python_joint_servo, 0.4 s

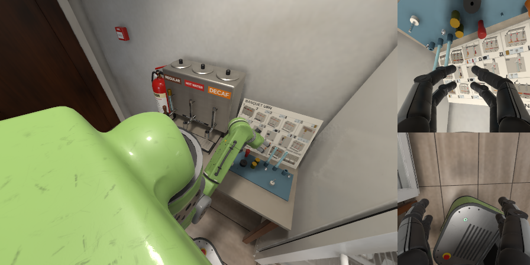R joints 0 -32 43 30 154 50 -31, 223 -235 436, -3 -15 -99, -89 -45 9, 126, tips 18 -74 147, 18 74 147, -18 74 147, -18 -74 147. L joints 19 -23 64 85 46 -100 -77, 577 299 955, 71 -3 -70, 5 100 0, 28, tips 18 22 147, 18 -22 146, -18 -22 146, -18 22 146. Torso joints 654. Base. Head 58 46. Camera 71 67 1502, 37 60 -71, 85 -53 0
right.servo_j([-0.002, -0.558, 0.752, 0.516, 2.693, 0.874, -0.538])
right.gripper.move(0.126)
right.move_thumb(0.018, -0.074, 0.147)
right.move_index(0.018, 0.074, 0.147)
right.move_middle(-0.018, 0.074, 0.147)
right.move_ring(-0.018, -0.074, 0.147)
left.servo_j([0.335, -0.409, 1.118, 1.487, 0.807, -1.739, -1.341])
left.gripper.move(0.028)
left.move_thumb(0.018, 0.022, 0.147)
left.move_index(0.018, -0.022, 0.146)
left.move_middle(-0.018, -0.022, 0.146)
left.move_ring(-0.018, 0.022, 0.146)
torso.move(0.654)
base.move(0.000, 0.000, 0.000)
head.move(1.017, 0.797)

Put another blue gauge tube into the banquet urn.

right.servo_j([-0.001, -0.557, 0.751, 0.516, 2.694, 0.874, -0.539])
left.servo_j([0.298, -0.392, 1.112, 1.473, 0.776, -1.726, -1.319])
left.move_index(0.018, -0.022, 0.147)
